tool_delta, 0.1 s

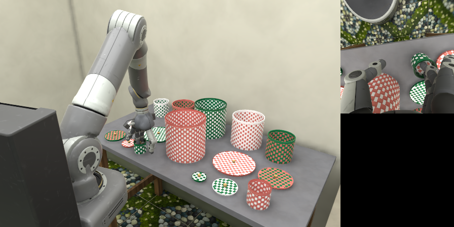R -135 645 1077, 4 100 -4, -62 6 78, 92, tips 0 -42 176, 30 120 161, 0 73 178, -30 91 178. Base. Camera 718, -1 41 91, 100 3 0

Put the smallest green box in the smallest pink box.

R500499499500500500499t500500500i500505495m500500500r500501500
